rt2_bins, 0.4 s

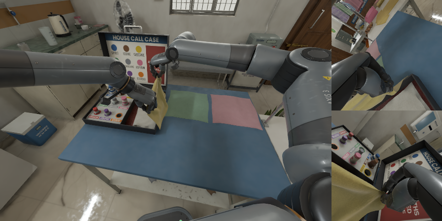R 711 -90 185, 27 2 -96, 51 85 15, 0, tips 17 40 122, 24 55 125, 6 52 123, -14 43 56. L 514 -17 133, 21 -8 -97, 31 95 -1, 0, tips 16 -40 124, 24 -48 124, 6 -50 126, -14 -43 56. Base. Head -11 46. Camera 129 -16 520, 68 -14 -72, -20 -98 0

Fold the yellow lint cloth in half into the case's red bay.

0 136 148 111 129 129 125 255 128 128 128 128 128 128 128 128 128 128 128 128 134 144 115 128 128 128 255 128 128 128 128 128 128 128 128 128 128 128 128 128 128 128 128 128
